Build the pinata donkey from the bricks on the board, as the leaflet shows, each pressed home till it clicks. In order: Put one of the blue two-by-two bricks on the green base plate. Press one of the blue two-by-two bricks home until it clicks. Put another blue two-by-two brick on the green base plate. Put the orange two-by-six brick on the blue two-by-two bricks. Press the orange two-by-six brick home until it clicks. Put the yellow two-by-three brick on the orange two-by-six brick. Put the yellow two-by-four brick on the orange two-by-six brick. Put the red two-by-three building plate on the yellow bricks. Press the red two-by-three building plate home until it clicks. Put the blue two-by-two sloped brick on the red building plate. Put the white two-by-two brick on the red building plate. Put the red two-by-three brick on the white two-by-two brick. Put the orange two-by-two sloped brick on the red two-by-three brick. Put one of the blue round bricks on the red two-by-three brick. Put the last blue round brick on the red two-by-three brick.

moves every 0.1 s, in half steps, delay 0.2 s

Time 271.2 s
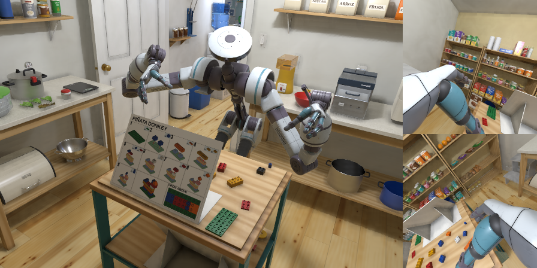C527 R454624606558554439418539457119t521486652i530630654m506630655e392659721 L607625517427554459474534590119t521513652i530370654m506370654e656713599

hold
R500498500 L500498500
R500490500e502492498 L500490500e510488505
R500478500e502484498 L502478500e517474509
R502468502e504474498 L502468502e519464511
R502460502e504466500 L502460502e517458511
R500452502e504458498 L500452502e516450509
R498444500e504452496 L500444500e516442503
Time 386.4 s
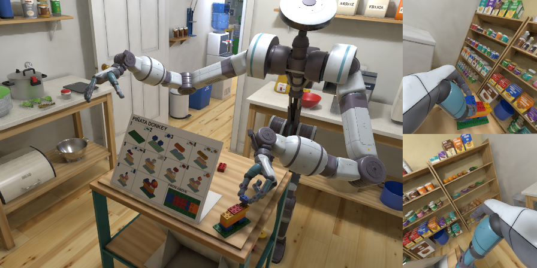C527 R400618567528558424406500466119t521486652i530630654m506630655e486637689 L552663455437558448436499577012t521464653i523419654m509445579e678663503

hold
L498502500500496500500
L494502500500494502500e486500499
L494504500
L496502500
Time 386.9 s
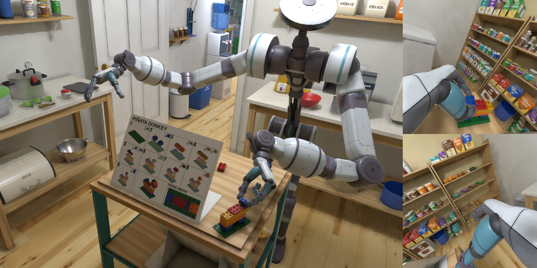C527 R400618567528558424406500466119t521486652i530630654m506630655e486637689 L551665455438557446434499575012t521464653i523419654m509445579e677663503

L498504500
L500502500
L500504500
L500506500
L500510500
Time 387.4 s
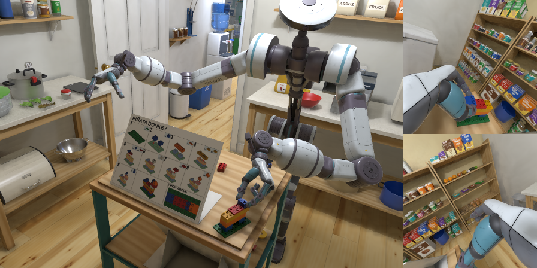C527 R400618567528558424406500466119t521486652i530630654m506630655e486637689 L551665454438557446434499575012t521464653i523419654m509445579e676663503

L500514500498500498500
L500518500
L498520500496500496500
L498522500496500496500
L498524498496498496500
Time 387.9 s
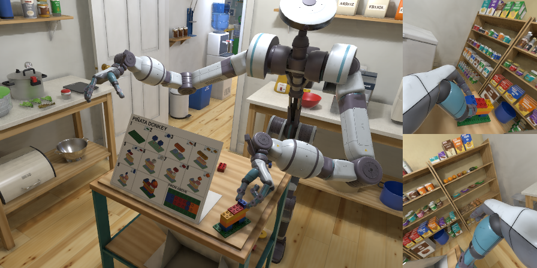C527 R400618567528558423406500466119t521486652i530630654m506630655e486637689 L551667455438556445434501575012t523464653i524418654m509445579e676664504

hold
hold
L498510498504500500500
L498506498506500500500
L498506498
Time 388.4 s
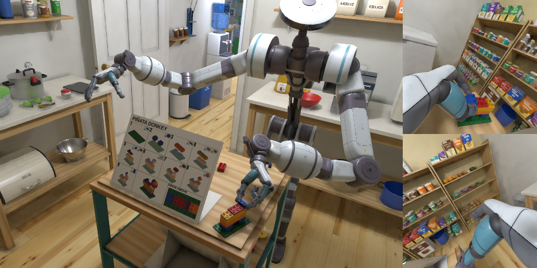C527 R400618567528558423406500466119t521486652i530630654m506630655e486637689 L551668455439556443434503575012t525464653i524418654m509445579e676664504

L498506498
hold
hold
L500504498504500502500t499490498i501510498e502496496
L500500498t501500500i500501500
L500500498504500502500t500501500i500499500
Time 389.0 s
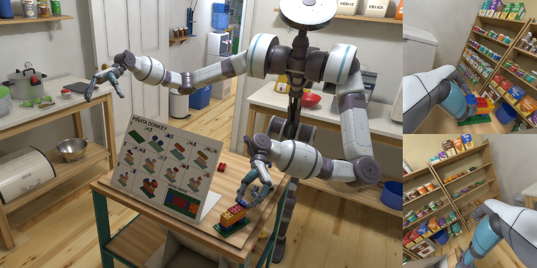C527 R400618567528558423406500466119t521486652i530630654m506630655e486637689 L551667455439556445433501575013t524465653i523418655m509445579e676664504

L498500498
L498498500t500500499i500499500
L500496500i500499500
L502488500t500505500i499495500m500500501
L502478500t499510500i499491499m500501507
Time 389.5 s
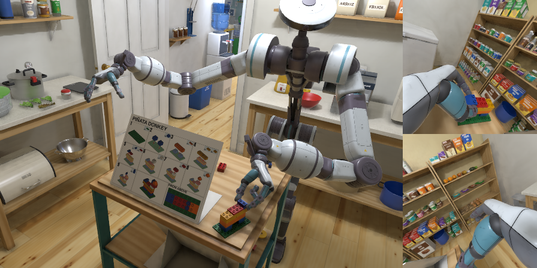C527 R400618567528558423406500466119t521486652i530630654m506630655e486637689 L551667454438557446434499575016t524467653i523416655m509445579e676664504

L506466504t498512501i498489500m500500507
L510460509i499493500m500500508e503488488
L510470509t499504500m500500507
Lm500500506
hold
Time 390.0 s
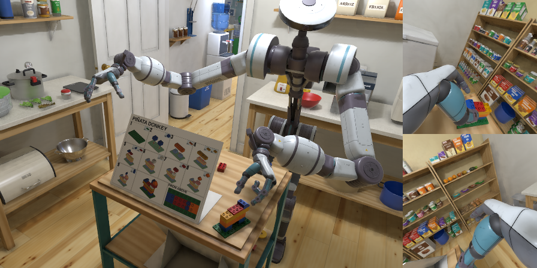C527 R400618567528558423406500466119t521486652i530630654m506630655e486637689 L552659456438556445433499575033t522479654i521405655m509446589e676662502

hold
Lm500500501
Le503488490
Le506466472
Le508450458
Le509444454
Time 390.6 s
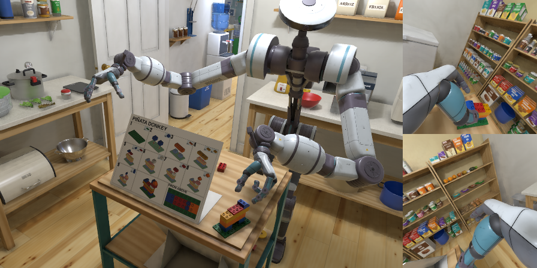C527 R400618567528558423406500466119t521486652i530630654m506630655e486637689 L552659456438556445433499575034t522479653i521404655m509446593e677659500

Le507442456
Le504440458
Le502438460
L500502500e500440462
Le498438464
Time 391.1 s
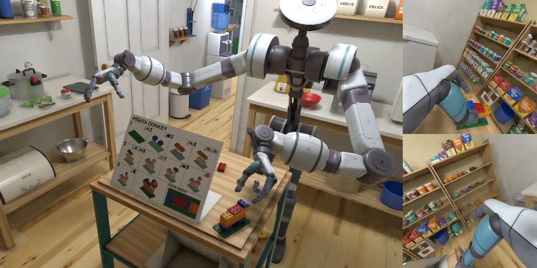C527 R400618567528558423406500466119t521486652i530630654m506630655e486637689 L552659456438556445433499575034t522479653i521404655m509446593e678645489

L502502498e498452472
Le499474484
hold
hold
hold
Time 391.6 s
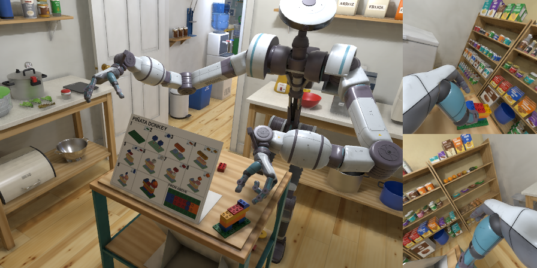C527 R400618567528558424406500466119t521486652i530630654m506630655e485638689 L552660456438556445434499575034t522479653i521404655m509446593e677635483

hold
L484500525e483532517
L467500552500504500500e464566538
L447502581500512500500e456598560
L436500594498522500500e458604572
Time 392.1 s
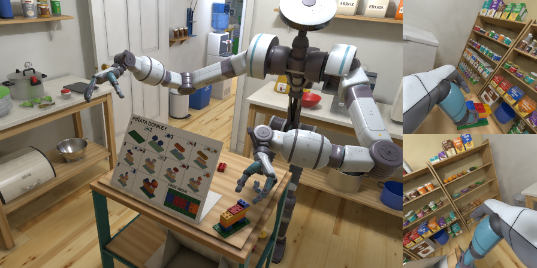C527 R400618567528558424406500466119t521486652i530630654m506630655e486637689 L551659459438557446434499575034t522479653i521404655m509446593e674641487

L432500604498530500500e463576558
L432500606498534502500e466538532
L432500606500534502500e465514514
L432506606500536502500e465510510
L430506608500536502500e463508510
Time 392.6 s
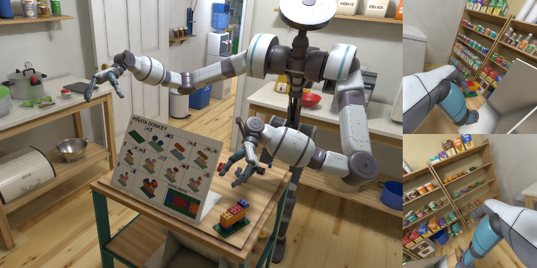C527 R400618567528558424406500466119t521486652i530630654m506630655e486637689 L534659483428557460452500588034t522479653i521404655m509446593e664656498

L432510606500536500500e463508512
L430510606500538500500e459506512
L430516604500538500500e461504512
L432520604502536500500e459506514
L432520604502536500500e457504516
